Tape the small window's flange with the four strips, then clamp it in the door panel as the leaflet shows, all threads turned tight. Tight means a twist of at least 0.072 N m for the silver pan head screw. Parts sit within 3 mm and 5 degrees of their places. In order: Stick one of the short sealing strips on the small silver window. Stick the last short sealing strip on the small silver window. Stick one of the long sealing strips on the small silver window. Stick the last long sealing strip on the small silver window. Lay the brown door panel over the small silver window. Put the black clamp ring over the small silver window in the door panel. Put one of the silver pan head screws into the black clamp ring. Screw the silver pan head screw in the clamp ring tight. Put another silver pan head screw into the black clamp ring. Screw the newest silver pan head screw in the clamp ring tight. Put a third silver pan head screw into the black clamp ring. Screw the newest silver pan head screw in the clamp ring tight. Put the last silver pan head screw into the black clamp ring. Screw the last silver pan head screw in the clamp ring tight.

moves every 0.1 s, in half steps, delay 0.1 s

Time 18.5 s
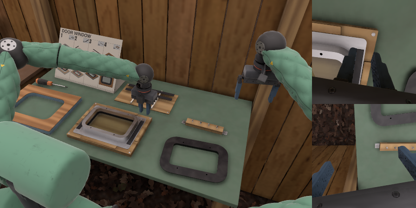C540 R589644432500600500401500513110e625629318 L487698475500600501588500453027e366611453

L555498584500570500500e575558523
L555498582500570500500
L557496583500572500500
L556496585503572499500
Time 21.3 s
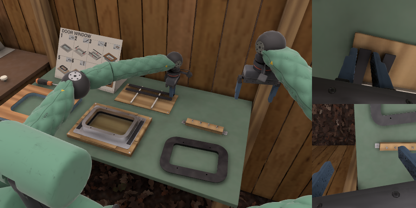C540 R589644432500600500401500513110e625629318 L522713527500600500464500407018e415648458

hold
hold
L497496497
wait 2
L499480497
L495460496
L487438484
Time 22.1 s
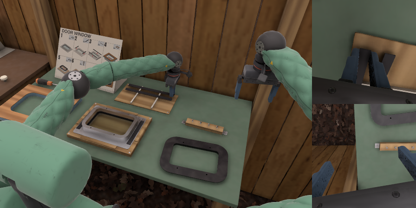C540 R590644432500600500401500513110e625629317 L522712527500600500464500407018e415647458

L476430469e484462498
L460444445
L444472426
L437490421
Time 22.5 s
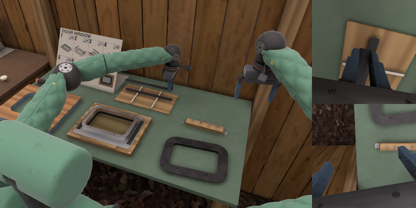C540 R590644432500600500401500513110e624629318 L517699520500600501464501407018e405637458

L438494419
L438498417
L437498415
L436498416
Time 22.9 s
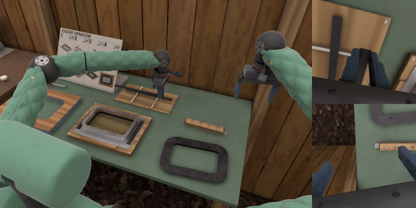C540 R589644432500600500401500513110e625629317 L504699503500600501464501407018e384631460

L436498416e439488497
L442498423
L445498426
L455502439
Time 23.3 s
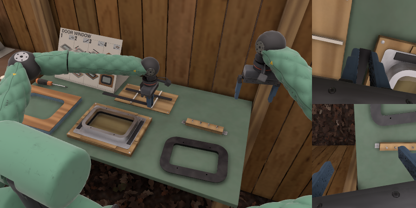C540 R589644432500600500401500513110e625629317 L491698485501600501464501407018e367627459

L466506456
L481512473
L490514487
hold
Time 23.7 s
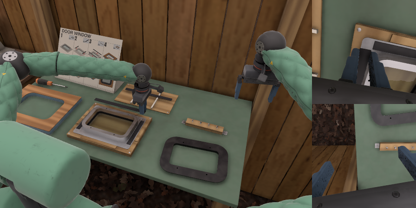C540 R589644432500600500401500513110e625629317 L484700476500600500464500407018e359626458

L498500499
L498498499
hold
hold
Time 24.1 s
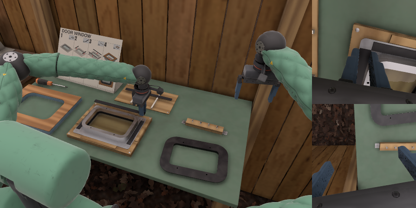C540 R589644432500600500401500513110e625629318 L484702475500600500464500407018e359627458

hold
L499508497
L499520497
L498528495
L498530495e512518507
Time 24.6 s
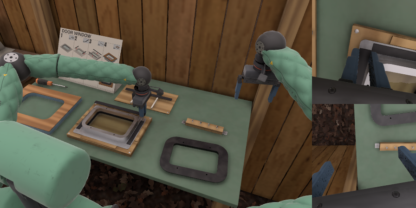C540 R589644432500600500401500513110e625629318 L484704475500600500464500407018e359628459

L496522494
L496512494
hold
L497498497
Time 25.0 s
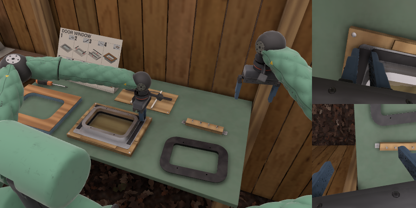C540 R590644432500600500401500513110e625629317 L484710474500600500464500407018e360630460

hold
hold
L498498499501500498510
L498498499501500498505
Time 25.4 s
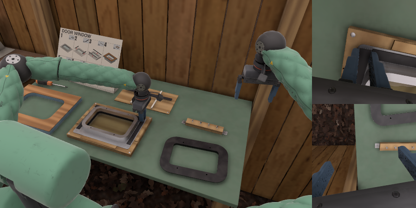C540 R590644432500600500401500513110e625629317 L484710474500600500464500407018e359630460

hold
hold
L499496497
hold
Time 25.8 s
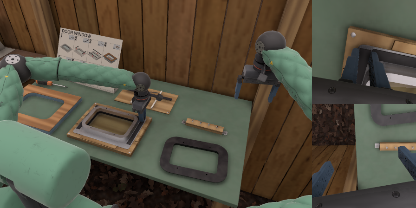C540 R589644432500600500401500513110e625629317 L483710474501600500464500407023e359631460

L498494499
L497482501
L499468502
L499448502
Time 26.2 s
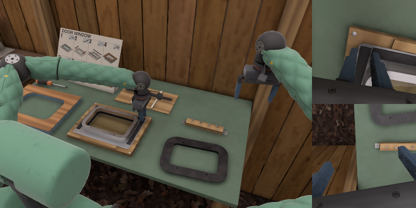C540 R590644432500600500401500513110e625629317 L484708475501600500464500407023e359630459

L503438508500500500504
L522454530
L544480552e568506508
L557494568
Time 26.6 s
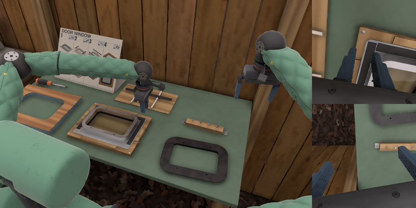C540 R589644432500600500401500513110e625629317 L487698479501600500464500407027e361626459

L562496576500500500500
L562498576
L562496576
L562496576502500501500
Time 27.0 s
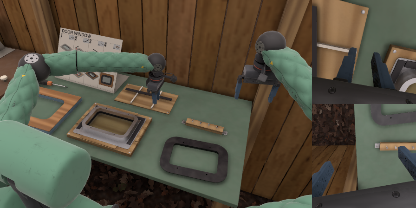C540 R590644432500600500401500513110e625629318 L501698496500600499464499407027e377630460

L562498576
L556512570
L547528560
L527540539
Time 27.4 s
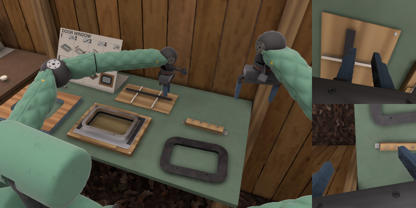C540 R590644432500600500401500513110e625629318 L515700512500600499465499407027e397635460

L513544520
L502534505
L498518499
L496506499e522514498
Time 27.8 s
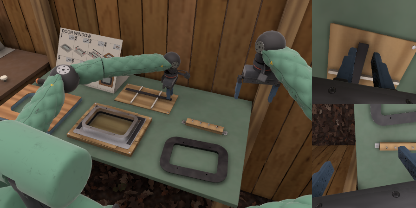C540 R589644432500600500401500513110e624629318 L518708516500600499465499407027e404642460

Le523508496
L499498497
hold
L498498499
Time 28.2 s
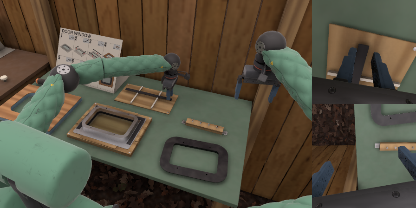C540 R590644432500600500401500513110e625629317 L518709516500600500464500407027e404641460

L500504500
L502512501
L500514500
L498510499
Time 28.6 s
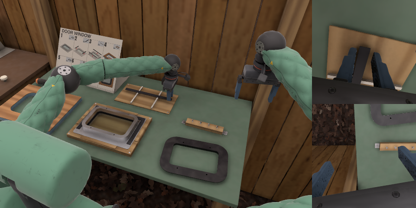C540 R590644432500600500401500513110e624629318 L518712517500600500464500407027e405643460

hold
L499498497
L499496497500500500473
hold
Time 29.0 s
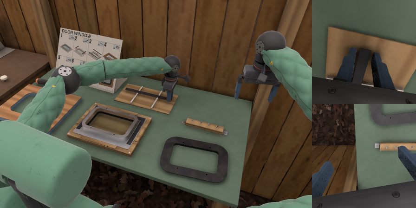C540 R589644432500600500401500513110e625629318 L519713517500600500464500407027e405644460

hold
hold
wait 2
L497480497
L495460496
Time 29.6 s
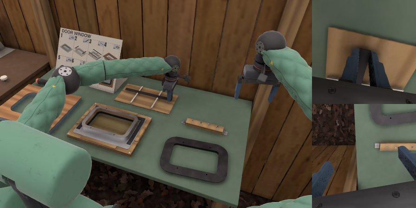C540 R590644432500600500401500513110e624629318 L519713517500600499464499407018e405644460

L488438482
L478428463
L462444439
L450474420500500500500
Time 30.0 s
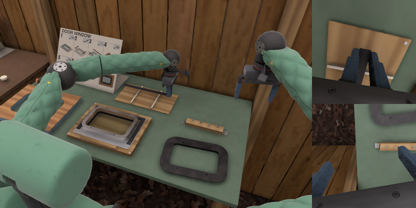C540 R590644432500600500401500513110e625629318 L516701513500600500465500406018e400637459

L442490412
L443496411e441484502
L445498407e444482499
L446498408
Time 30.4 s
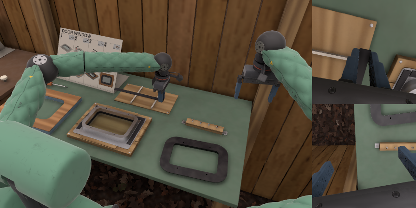C540 R589644432500600500401500513110e625629317 L505698495500600501465501407018e383630460

L446498409
L446498409
L446498409
L444498409e457488494
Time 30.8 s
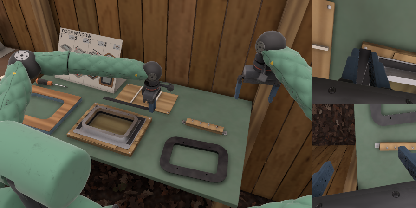C540 R589644432500600500401500513110e625629317 L494698475500600501465501407018e369625459

L445496407
L445496407
L444498409
L445498411e465490490
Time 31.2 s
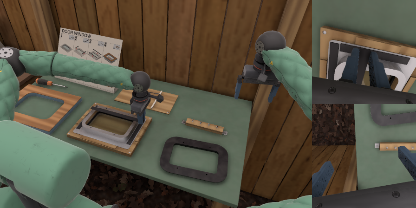C540 R589644432500600500401500513110e625629317 L482698455500600501465501406018e357621456

L448498415e472486489
L454500421
L460502432
L469506449
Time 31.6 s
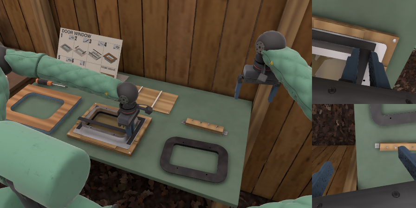C540 R589644432500600500401500513110e625629318 L471698437500600500465501406018e348618453

L480510468
L490514487
hold
L499500497
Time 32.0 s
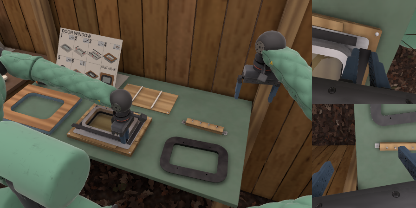C540 R589644432500600500401500513110e625629318 L467701430500600500465500406018e346618453

hold
hold
L498510499
L500522500
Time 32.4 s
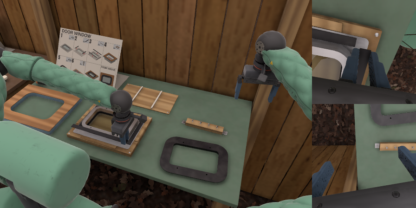C540 R589644432500600500401500513110e625629318 L467701430500600500465500406018e346619453

L499530502
L499530502
L499524502e512514507
L499512502
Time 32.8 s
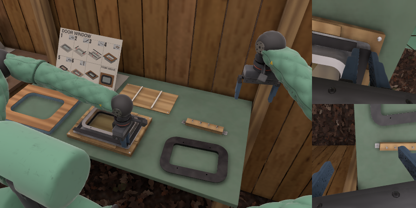C540 R590644432500600500401500513110e625629318 L467708431500600500464500407018e347622455

L499504502
hold
hold
hold
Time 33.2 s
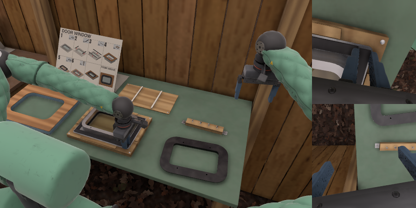C540 R589644432500600500401500513110e625629318 L467710431500600500464500407018e348623455

R480500503e500498517 L497496497501500498510
R458504509e499500530 L497494497501500498505
R431510516500502500500e496496543 L497484497500500500500
R410514520e491482550 L497468497
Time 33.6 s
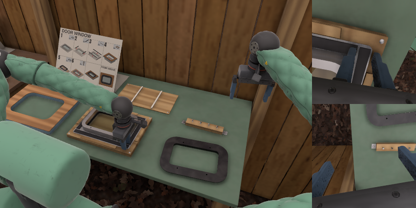C540 R584645434500600500401500514110e625629320 L467709431501600500465500407023e347623455

R398514524500502500500e485466554 L496448494
R393516524500504500500e478454556 L491438494
R391516525e474450559 L467446506500492500500
R393516526502502501500e471452562 L443462525500482500540
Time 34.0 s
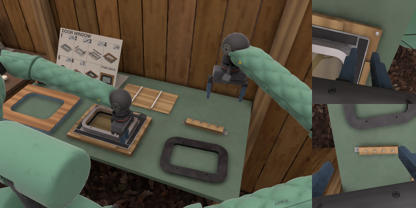C540 R562650439501600499401501516110e621623330 L466699431501600500465500406023e345618453

R391516525502502501500e468452565 L420480539500476500540
R393516526500504500500e464454569 L408492547500474500540
R395516527e460454572 L403496548500472500540
R395518525501502503500e458456574 L404498546499472502540
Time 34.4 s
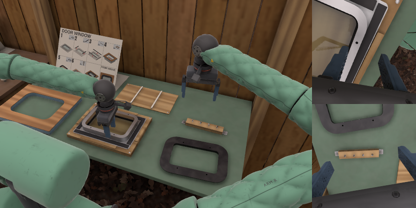C540 R539654446501600500402501518110e615611343 L448695440501600500483500401063e327617446

R398516524501502503500e453458574 L406498546499472502539
R395516525502504501500e447458580 L406496546500472500500
R395516525e441462582 L403498548500472500500
R393516526500502500500e438464585 L403496548502472501500
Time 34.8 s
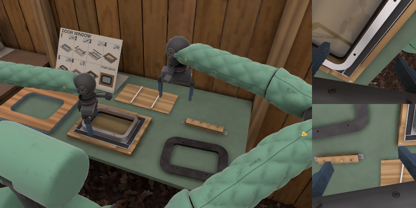C540 R516658451501600500402501520110e604601358 L428695450501600499504499400110e306621437

R395518527499502502500e434468585 L403498548502472501500
R395516527501504503500e430470584 L405498548500470500500
R397516526e427474581 L406498546499472502500
R398516524502502501500e423478579 L409496545501472503500
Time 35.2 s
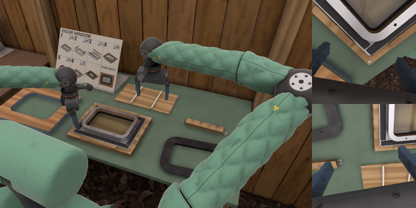C540 R493663458500600500403500523110e590593374 L407695461501600499526499404110e288626426

R396518523500502500500e418484581 L406496546502472501500
R398516524500502500500e417488579 L406498546500472500500
R397518526502502501500e415492578 L405498548499472502500
R399518526502504501500e414494575 L408496547501472503500
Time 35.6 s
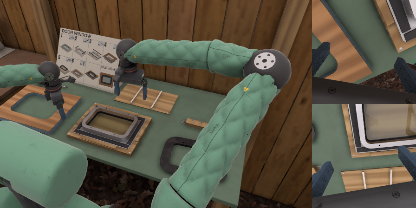C540 R470667464501600500403501524110e573588390 L386695472501600499546499411110e275631415

R402518523e412498570 L411496546502472501500
R400518525501502503500e408504569 L408496547502472501500
R398516524501502503500e407508566 L409496545501472503500
R397516526502504501500e403510565 L408496547499472502500
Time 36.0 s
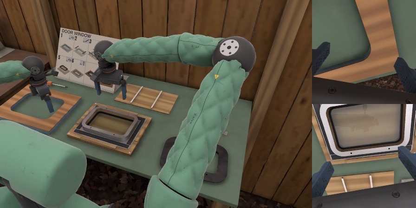C540 R447672470501600500403501526110e554585403 L365696483501600500564499423110e266636406

R399518526e400514561 L406496546500470500500
R402518525502502501500e402518558 L409496545502472501500
R402516523e401522553 L411494546501472503500
R398516524501502503500e396526551 L408494547501472503500
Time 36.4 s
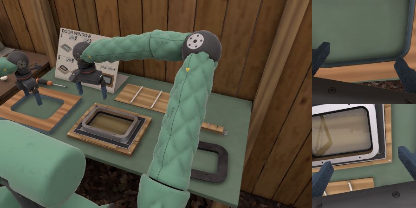C540 R424676476501600500404501528110e534586415 L344695494501600500579499439110e261640399

R397518526499504502500e395530548 L409498545502472501500
R400518525500504500500e393532546 L411498546502472501500
R398518524e390536542 L413506545500474500500
R400520525502502501500e392542539 L424516539499476502500
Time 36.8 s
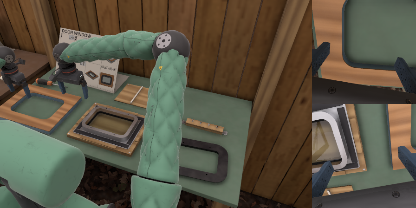C540 R402680482501600499405501530110e512590423 L324696505501600500590499457110e259642396

R406530525e395550536 L449530525501484503500
R414544522502502501500e400556533 L476538512502492501500
R431562517e416562533 L492534503
R450572512502502501500e434562530 L500520500
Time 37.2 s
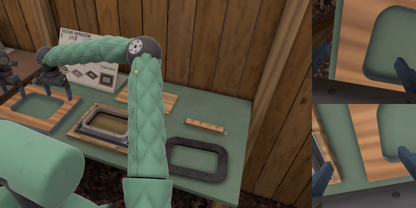C540 R381689487501600499405501532110e491597429 L314704510501600499594499467110e258645396

R474570507e453558526 L503508497
R488558502e470548520
R498538499e481536516
R503524497e484530513
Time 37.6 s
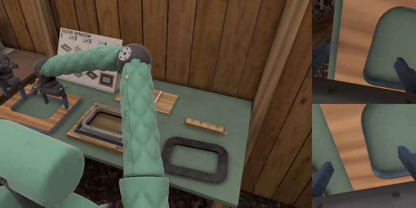C540 R375704489501600500405501533110e483606434 L314706510500600500594499467110e258645396

R503510499
R501500498
hold
hold
hold
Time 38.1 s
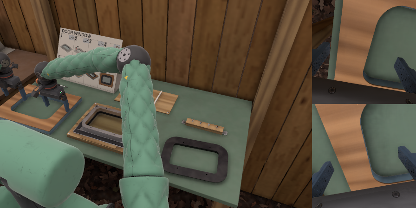C540 R375706489501600500405501533110e482608434 L314706510501600500594499467110e258645396

hold
R503496497 L503496497
R506494496 L505496498
L505494498
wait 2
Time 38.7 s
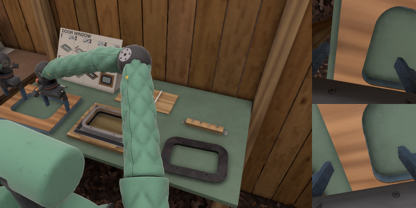C540 R375706489501600500405501533110e483607434 L314706510500600500594499467110e258645396

hold
R499512497 L503514499
R496528499 L504530500
R496536500499500502500 L505536498
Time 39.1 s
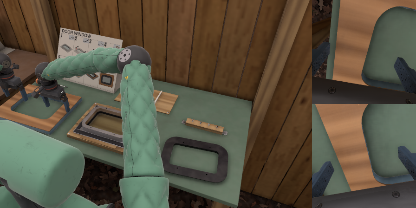C540 R375708488501600500405501533110e482608435 L314708510501600500594499467110e258646396

R496534500 L506532496
R493518501 L511516494
R491502501 L514502493
R494496498
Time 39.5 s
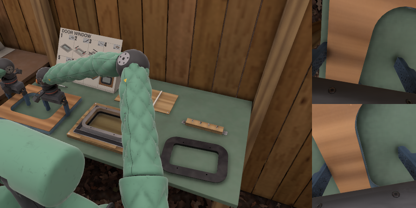C540 R374715489500600499405501533110e481613437 L316715510500600500594500467110e258648397

L510494496500500500500
L510494496
hold
R496492500 L510490496
R496476500e483506500 L510476496
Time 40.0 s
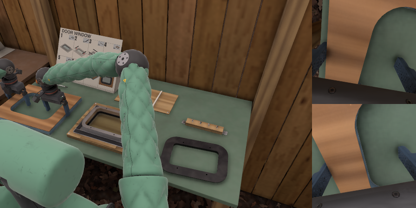C540 R373715489501600499405501533110e480613437 L316715510500600500594500467110e258648397

R496456499 L510456496
R502430494 L518430492e511476511
R516414491 L531414487
R546432482 L560428479
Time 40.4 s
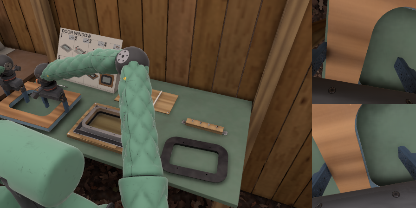C540 R374707489501600499405501533110e482608434 L316707509500600500595500467110e258645396

R571460472e559474491 L587458470
R586480468e568478491 L601482467
R589490467e573484490 L605490464
R587494466e571490490 L603494464
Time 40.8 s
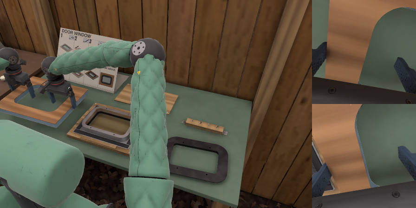C540 R389698484500600500405501533110e497599430 L331698504499600500595501467110e261641399

R588494464502502501500 L604492462501502498500
R588494464 L604492462
R591492465e576494483 L606494461499502497500e538482545
R591494465e573496480 L607494463e541478549
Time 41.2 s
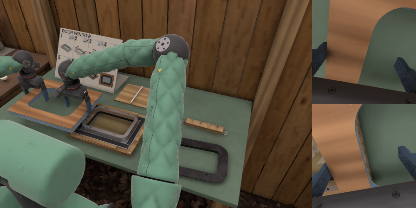C540 R409698476501600501406500533110e515594425 L351697497499600501594501467110e265638405

R589494465e573498480 L605494464e543480549
R588494464499502502500e574500478 L604496462498502499500e546482551
R588494464e573502473 L604494462e550480552
R589494465e575504470 L605494462e555480552
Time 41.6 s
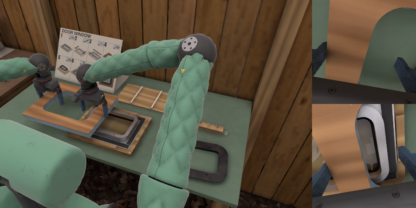C540 R430698469500600500406500534110e534590418 L372698491499600500594501466110e273633413

R589494467e573506469 L603494464501502498500e556482553
R589494467e574508467 L604494462e558482553
R587494466e573510462 L603494464e563482553
R587494466e575512459 L604496462e567482553
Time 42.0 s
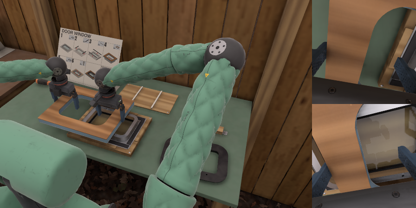C540 R450698462500600500406500534110e552589408 L393697484499600500594501465110e283628422

R584494467500502500500e569516461 L598494464e568484551
R571494472e561516466 L586494468e562486544
R554498478e546516475 L569496474e552492536
R531504487e525516491 L546504482499502497500e538500528
